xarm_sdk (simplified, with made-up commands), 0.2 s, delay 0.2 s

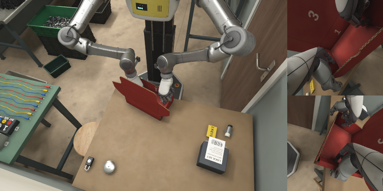R 468 -14 886, -10 -35 -93, 50 79 -35, 14, tips 16 34 133, 17 79 135, 7 48 72, -11 45 64. L 479 202 897, -9 40 -91, -96 21 19, 44, tips 12 -10 134, 16 -92 135, 7 -47 81, -11 -44 72. Base. Camera 1036 278 1808, -49 -21 -84, -28 96 -7
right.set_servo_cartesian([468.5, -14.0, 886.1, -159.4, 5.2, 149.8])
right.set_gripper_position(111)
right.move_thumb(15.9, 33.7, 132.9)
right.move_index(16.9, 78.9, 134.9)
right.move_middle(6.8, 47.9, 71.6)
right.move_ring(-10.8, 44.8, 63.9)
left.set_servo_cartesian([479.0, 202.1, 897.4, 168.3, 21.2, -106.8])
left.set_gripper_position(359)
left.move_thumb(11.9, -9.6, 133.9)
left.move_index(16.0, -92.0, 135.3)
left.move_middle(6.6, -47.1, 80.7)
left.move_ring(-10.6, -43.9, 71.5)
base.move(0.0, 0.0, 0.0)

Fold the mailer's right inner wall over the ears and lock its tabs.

right.set_servo_cartesian([469.7, -13.3, 885.8, -158.6, 5.1, 149.7])
right.set_gripper_position(1)
right.move_thumb(17.0, 53.7, 126.5)
right.move_index(19.0, 57.1, 129.4)
right.move_middle(6.8, 48.0, 70.0)
right.move_ring(-10.8, 45.8, 62.4)
left.set_servo_cartesian([476.4, 205.9, 882.9, 165.0, 20.1, -108.0])
left.set_gripper_position(362)
left.move_thumb(11.5, -9.5, 133.8)
left.move_index(13.9, -92.3, 135.4)
left.move_middle(6.8, -47.1, 80.1)
left.move_ring(-12.1, -45.4, 74.6)
